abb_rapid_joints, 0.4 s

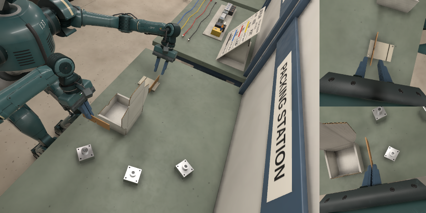R joints 96 37 -78 111 -99 97 72, 470 -122 140, 35 1 -94, 0 -100 -1, 2. L joints 75 45 -52 67 -92 104 -69, 556 316 84, 0 -34 -94, -100 -2 0, 30. Torso joints 255. Base. Camera 803 -440 747, -16 62 -76, 89 43 16
T_ROB_R: MoveAbsJ [96.3,37.3,-77.6,111.0,-98.8,97.0,72.1], vmax, fine, tool0;
T_ROB_R: g_MoveTo 1.7;
T_ROB_L: MoveAbsJ [75.3,45.1,-52.1,66.5,-91.9,104.2,-69.1], vmax, fine, tool0;
T_ROB_L: g_MoveTo 30.0;
Set_torso [255.4];
Set_base [0.0,0.0,0.0];

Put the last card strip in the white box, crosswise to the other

T_ROB_R: g_MoveTo 0.0;
T_ROB_L: MoveAbsJ [71.5,44.9,-52.8,68.3,-92.6,100.2,-68.6], vmax, fine, tool0;
T_ROB_L: g_MoveTo 21.6;
Set_base [-0.1,-0.2,0.0];
